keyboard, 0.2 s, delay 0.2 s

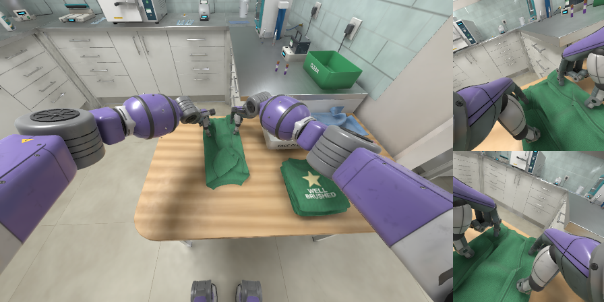R 31 489 534, -23 97 -5, -19 0 98, 38, tips 15 10 124, 15 83 126, 6 44 75, -10 40 66. L -82 489 519, 24 97 2, 9 0 -100, 38, tips 14 -11 125, 15 -84 126, 7 -43 74, -10 -40 66. Base. Head 0 52. Camera 1311, 0 78 62, 100 0 0

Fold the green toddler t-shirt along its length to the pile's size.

R> d1 f1 L> a1 f1 x1
